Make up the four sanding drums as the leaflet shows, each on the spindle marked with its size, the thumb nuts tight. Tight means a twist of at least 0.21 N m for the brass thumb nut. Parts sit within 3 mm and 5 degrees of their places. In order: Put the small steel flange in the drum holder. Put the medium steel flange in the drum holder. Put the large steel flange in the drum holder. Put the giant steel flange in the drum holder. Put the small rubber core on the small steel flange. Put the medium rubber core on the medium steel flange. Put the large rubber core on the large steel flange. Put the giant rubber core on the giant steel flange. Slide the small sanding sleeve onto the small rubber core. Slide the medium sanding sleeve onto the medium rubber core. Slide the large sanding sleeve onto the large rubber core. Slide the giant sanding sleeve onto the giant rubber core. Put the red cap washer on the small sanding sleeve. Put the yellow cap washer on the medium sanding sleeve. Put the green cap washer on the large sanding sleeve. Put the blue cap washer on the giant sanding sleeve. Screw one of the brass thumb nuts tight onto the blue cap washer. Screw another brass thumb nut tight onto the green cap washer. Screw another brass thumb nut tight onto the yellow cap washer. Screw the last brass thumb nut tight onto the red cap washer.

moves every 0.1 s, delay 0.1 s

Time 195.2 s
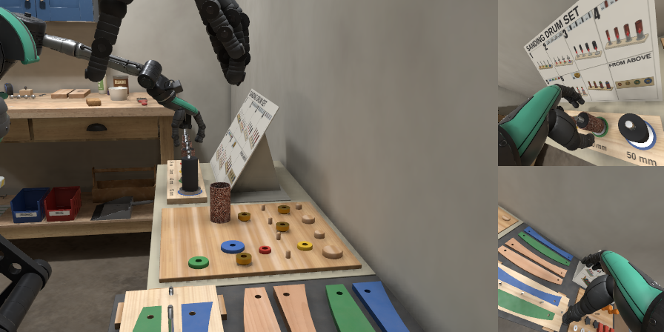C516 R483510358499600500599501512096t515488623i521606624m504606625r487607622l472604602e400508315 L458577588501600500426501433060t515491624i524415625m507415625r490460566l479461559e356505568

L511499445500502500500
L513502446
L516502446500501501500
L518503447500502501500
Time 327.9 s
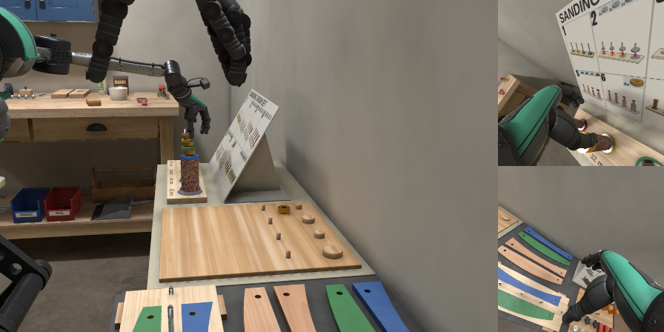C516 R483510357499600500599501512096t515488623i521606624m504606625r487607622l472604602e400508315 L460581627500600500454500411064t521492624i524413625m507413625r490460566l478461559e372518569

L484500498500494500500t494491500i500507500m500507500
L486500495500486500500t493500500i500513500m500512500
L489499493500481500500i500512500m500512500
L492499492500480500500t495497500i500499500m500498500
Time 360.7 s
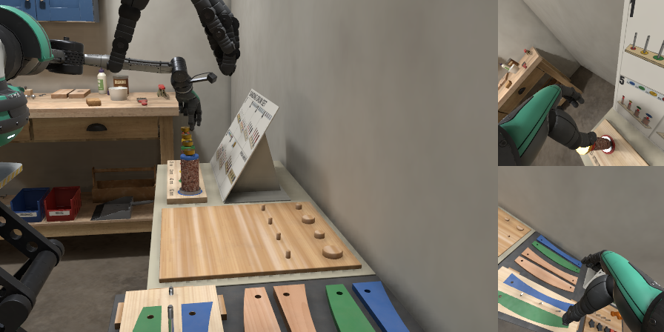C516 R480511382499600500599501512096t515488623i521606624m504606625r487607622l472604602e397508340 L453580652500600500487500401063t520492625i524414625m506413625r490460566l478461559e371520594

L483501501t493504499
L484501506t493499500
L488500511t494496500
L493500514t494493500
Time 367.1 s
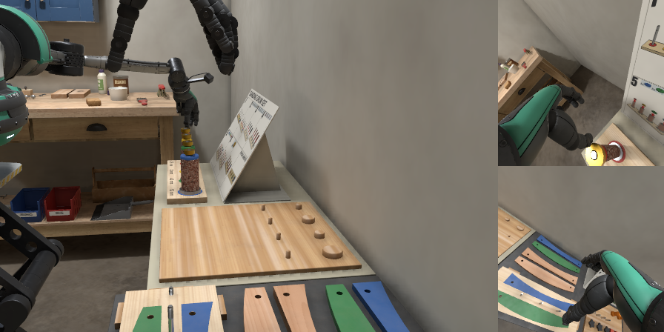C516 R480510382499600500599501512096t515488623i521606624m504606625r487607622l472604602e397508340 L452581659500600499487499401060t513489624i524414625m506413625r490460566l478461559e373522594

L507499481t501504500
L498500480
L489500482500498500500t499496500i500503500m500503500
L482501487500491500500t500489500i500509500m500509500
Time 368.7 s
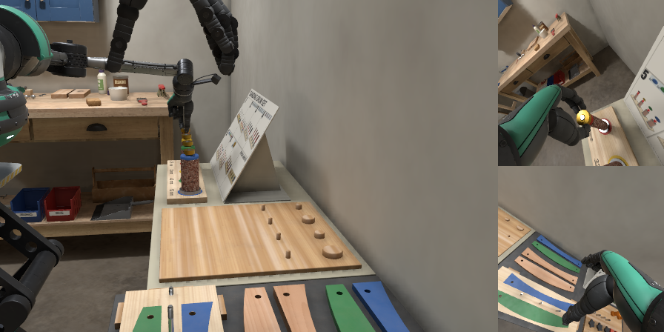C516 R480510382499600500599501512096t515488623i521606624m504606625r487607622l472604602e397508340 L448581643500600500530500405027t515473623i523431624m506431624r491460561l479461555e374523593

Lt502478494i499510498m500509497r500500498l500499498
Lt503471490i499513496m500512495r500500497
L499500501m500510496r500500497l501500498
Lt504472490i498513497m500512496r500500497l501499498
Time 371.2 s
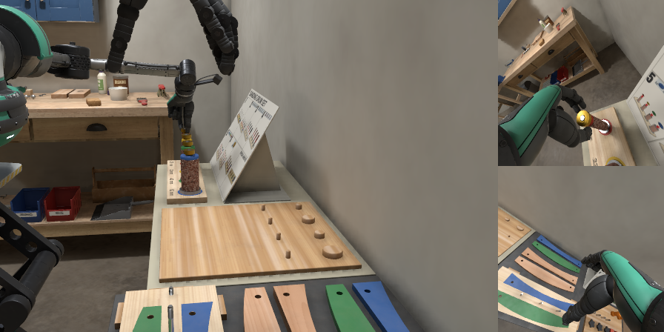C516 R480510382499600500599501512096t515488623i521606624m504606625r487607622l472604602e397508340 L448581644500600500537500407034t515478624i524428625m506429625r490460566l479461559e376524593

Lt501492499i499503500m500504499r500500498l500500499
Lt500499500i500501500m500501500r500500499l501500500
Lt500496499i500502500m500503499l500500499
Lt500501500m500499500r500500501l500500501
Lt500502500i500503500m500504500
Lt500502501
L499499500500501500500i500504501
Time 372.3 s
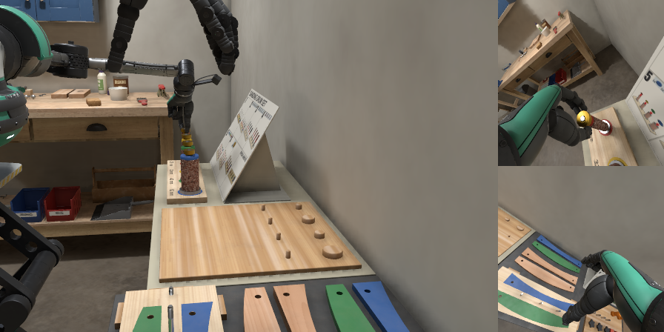C516 R480510382499600500599501512096t515488623i521606624m504606625r487607622l472604602e397509340 L448581644500600501531501405029t515478625i524434626m506432625r490460566l479461560e374523593

L500500500500517500500t502477493i498510496m499512496l501500497
L499500500500517500500i498511496r500500497
L499500500500517500500t501478493r500500497l501499497
L500500500500517500500t500476492i498513496m500511495
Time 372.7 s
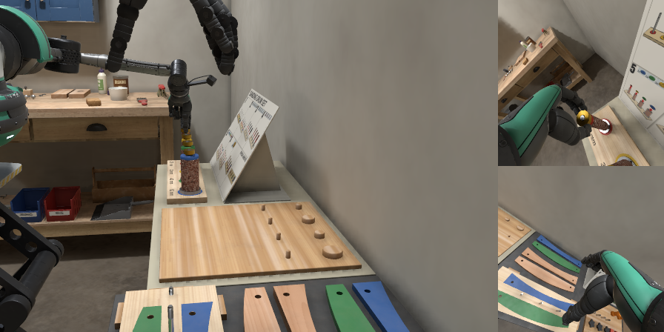C516 R480510382499600500599501512096t515488623i521606624m504606625r487607622l472604602e397509340 L448581644500600500511500401023t516474624i524435625m506435625r490460563l479461557e369519594

L500500500500517500500t499473491i498515496m500512495r500500497
L500500500499518500500t499472490i498515495m500513495r500500497l500500498
L500500500499518500500l500500498
L500500500500517500500r500499497l500500498
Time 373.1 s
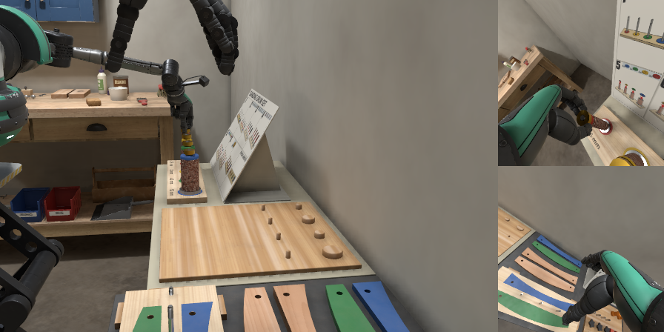C516 R480510382499600500599501512096t515488623i521606624m504606625r487607622l472604602e397508340 L448581644500600500484500401023t518473624i523435625m505436625r490460560l479460554e364514594

L500501500500517500500
L500501500500517500500
L500501500500517500500t497472489r499499499l500499499
L500501500500516500500
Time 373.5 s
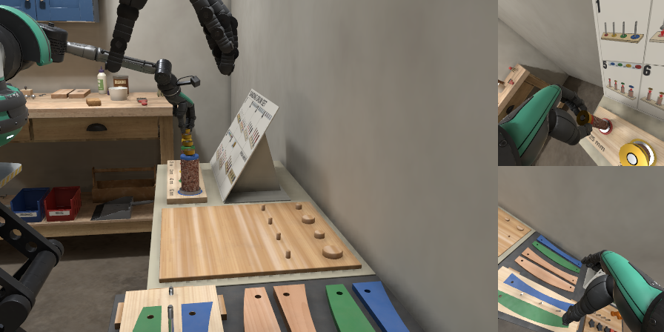C516 R480510382499600500599501512096t515488623i521606624m504606625r487607622l472604602e397508340 L448581644500600500461500408022t518473624i523435625m505436625r490459557l479460552e360510594

L500501500499512500500
L500501500499508499500t495473490r500498499l500499499
L500501500500506499500
L500501499500506500500
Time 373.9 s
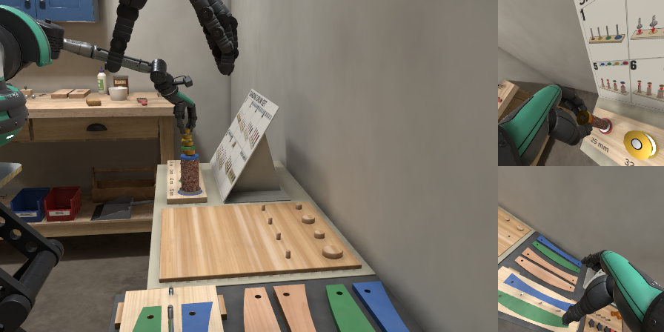C516 R480510382499600500599501512096t515488623i521606624m504606625r487607622l472604602e397509340 L448581644500600500445500416022t519473624i523435625m505436625r490458556l478459551e358508594

L500501499500506500500t494472490
L500501500500506500500
L500501499500507500500t493473490
L500501499499507501500
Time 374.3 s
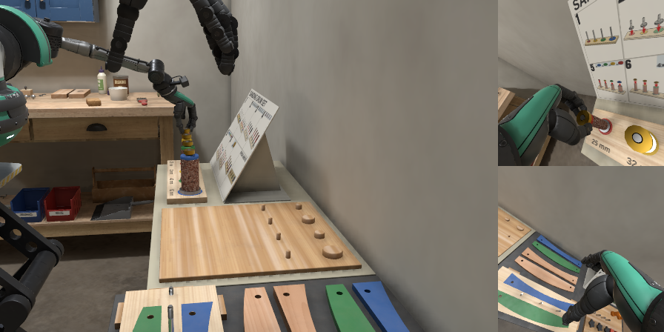C516 R480510382499600500599501512096t515488623i521606624m504606625r487607622l472604602e397508340 L448581644500600500439501421022t518473624i523435625m505436625r490457556l478458551e357507594

L500501499499507501500
L500501499500506500500t492473490i499516495
L500500500500499500500
Lt491473489
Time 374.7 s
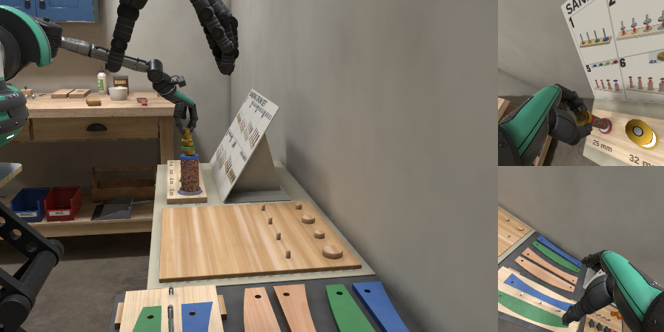C516 R480510382499600500599501512096t515488623i521606624m504606625r487607622l472604602e397509340 L448581644500600500433500426022t518473624i523434625m505436625r490457556l478458551e357507593

hold
hold
hold
L500500500500499500500t496481494i498510497m501509496
L500500500500498500500t498494499i499503499m500503499
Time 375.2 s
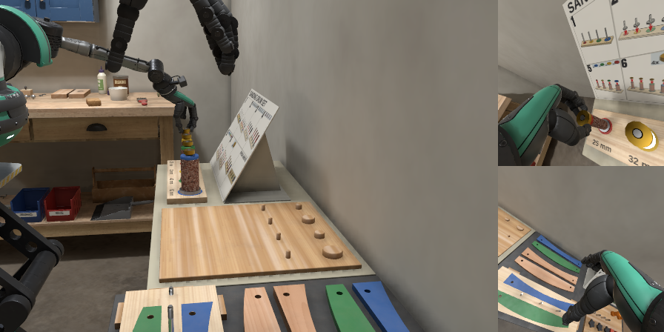C516 R480510382499600500599501512096t515488623i521606624m504606625r487607622l472604602e397509340 L448581644500600500435500424022t516473624i524435625m505436625r490457556l478458551e357507593

L500500499500497500500t501500500i500499500m500499500
L500500499500497500500t500501500i500499500m500499500
L500500500500497500500t500501500i500498500m500498500
L500500500500497500500t499502500i500498500m500498500
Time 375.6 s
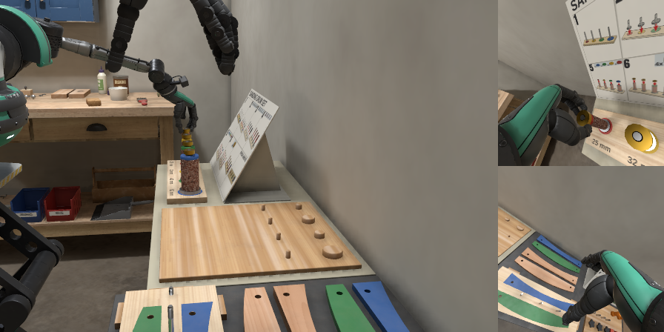C516 R480510382499600500599501512096t515488623i521606624m504606625r487607622l472604602e397508340 L448581644500600500438500421025t517475624i524433625m505435625r490457556l478458551e357507594

Lt499506500i500494500m500493500r500501502l500501501
Lt499507500i500493500m501491500r500502504l500502504
Lt499505500m501493500r500503505l501503504
Lr500501506l501501505
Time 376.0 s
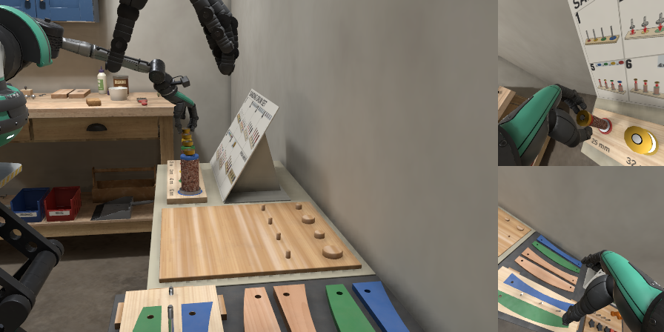C516 R480510382499600500599501512096t515488623i521606624m504606625r487607622l472604602e397509340 L448581644500600500441500419037t516480624i524428625m505428625r490458558l478459552e358508594

L500498500t500501500i499498500m501498500
L500491500t500503500i499496500m501497500r500499503l500500502
L499481500t500502500i500497500r500500502l500500502
L498470498t500505500i500495500m500495500r500500502
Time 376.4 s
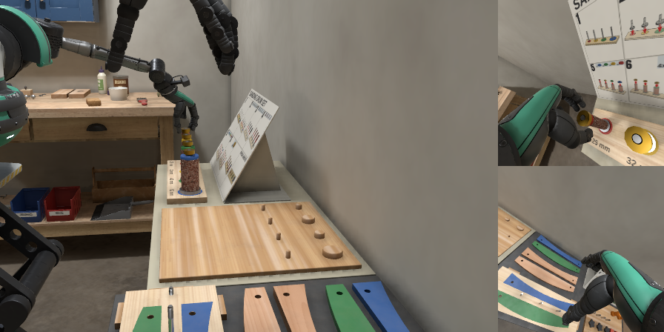C516 R480510382499600500599501512096t515488623i521606624m504606625r487607622l472604602e397509340 L448580644500600500441500419044t515483624i524424625m506424625r490459563l478460557e357507594

L497462495t500503500i500498500m500498500l500500502
L493457491t500507500i500494500m500494500r500501501
L490457486t500502500i500498500m500498500r500501501l501500501
L488460482t500507500i500493500m500493500
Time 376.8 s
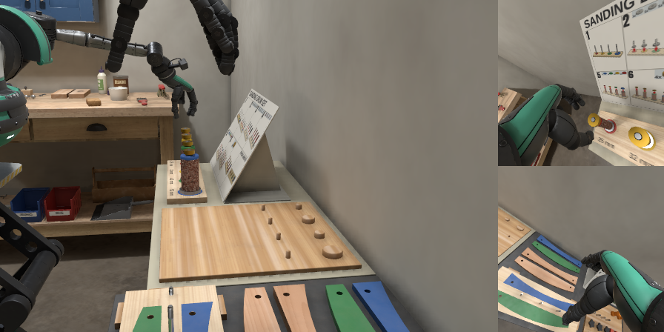C516 R480510382499600500599501512096t515488623i521606624m504606625r487607622l472604602e397508340 L447566642500600501441500419053t515487624i524419625m506419625r490459565l478461559e353502592

L487466481499500500500t500502500i500498500m500498500
L489474484t500507500i500493500m500493500
L492481489t500505500i500495500
L496490494
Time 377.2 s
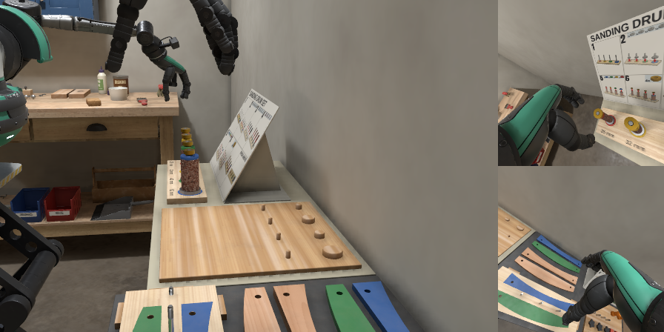C516 R480510382499600500599501512096t515488623i521606624m504606625r487607622l472604602e397508340 L442551635500600500441500419063t515492624i524414625m506414625r490460566l479461559e346495589

hold
Lt500501500
hold
hold
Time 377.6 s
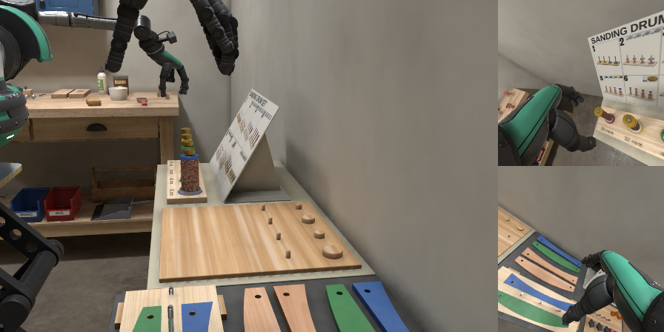C516 R480510382499600500599501512096t515488623i521606624m504606625r487607622l472604602e397509340 L441549633500600500441500419072t515497624i524410625m506410625r490460566l479461559e344494588

hold
hold
hold
hold
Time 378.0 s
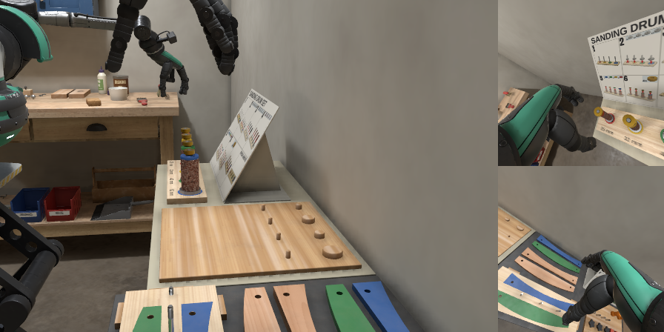C516 R480510382499600500599501512096t515488623i521606624m504606625r487607622l472604602e397508340 L441549633500600500441500419072t515497624i524410625m506410625r490460566l479461559e345494588

hold
hold
hold
hold
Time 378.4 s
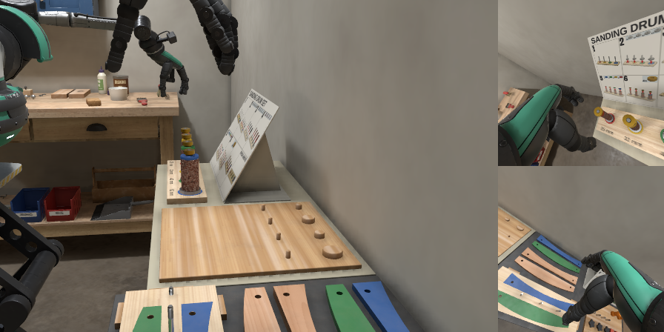C516 R480510382499600500599501512096t515488623i521606624m504606625r487607622l472604602e397508340 L441549633500600500441500419072t515497624i524410625m506410625r490460566l479461559e345494588

done
